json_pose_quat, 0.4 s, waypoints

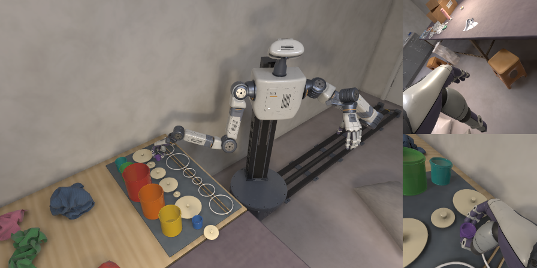R 173 -739 34, 28 -22 -93, -43 -90 9, 29, tips 15 23 124, 24 68 126, 6 66 124, -10 42 58, -21 41 53. L 440 251 342, 0 0 -100, -100 0 0, 96, tips 15 12 123, 21 -106 124, 4 -106 125, -13 -107 122, -28 -104 102. Base. Camera 1499 -494 1253, -78 2 -62, 4 100 -2
{"right": {"position": [0.173, -0.739, 0.034], "rotation": [0.081, 0.960, -0.211, 0.164], "gripper": 0.029, "thumb": [0.015, 0.023, 0.124], "index": [0.024, 0.068, 0.126], "middle": [0.006, 0.066, 0.124], "ring": [-0.010, 0.042, 0.058], "little": [-0.021, 0.041, 0.053]}, "left": {"position": [0.440, 0.251, 0.342], "rotation": [0.000, 0.707, -0.707, 0.000], "gripper": 0.096, "thumb": [0.015, 0.012, 0.123], "index": [0.021, -0.106, 0.124], "middle": [0.004, -0.106, 0.125], "ring": [-0.013, -0.107, 0.122], "little": [-0.028, -0.104, 0.102]}, "base": [0.000, 0.000, 0.000]}

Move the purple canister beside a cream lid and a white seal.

{"right": {"position": [0.173, -0.739, 0.032], "rotation": [0.079, 0.963, -0.206, 0.158], "gripper": 0.038, "thumb": [0.015, 0.018, 0.124], "index": [0.024, 0.074, 0.126], "middle": [0.006, 0.071, 0.125], "little": [-0.021, 0.042, 0.053]}, "left": {"position": [0.440, 0.250, 0.342]}}
